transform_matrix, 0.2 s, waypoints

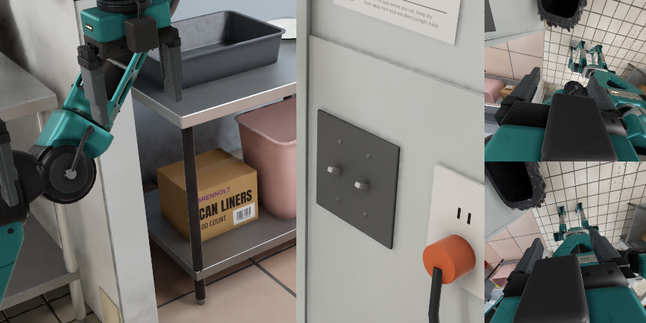R 280 43 1295, 0 0 -100, 0 -100 0, 94. L 211 290 1324, 0 2 -100, 2 -100 -2, 94. Camera 960 -57 1661, -73 49 -47, 57 82 -4
right matrix: 1.000 0.000 0.000 0.280 0.000 -1.000 0.002 0.043 0.000 -0.002 -1.000 1.295; gripper: 0.094
left matrix: 1.000 0.022 -0.003 0.211 0.022 -1.000 0.017 0.290 -0.003 -0.017 -1.000 1.324; gripper: 0.094

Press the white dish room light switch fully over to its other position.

right matrix: 1.000 0.000 0.000 0.280 0.000 -1.000 0.001 0.044 0.000 -0.001 -1.000 1.294
left matrix: 0.997 0.073 -0.022 0.229 0.075 -0.994 0.077 0.320 -0.016 -0.078 -0.997 1.302
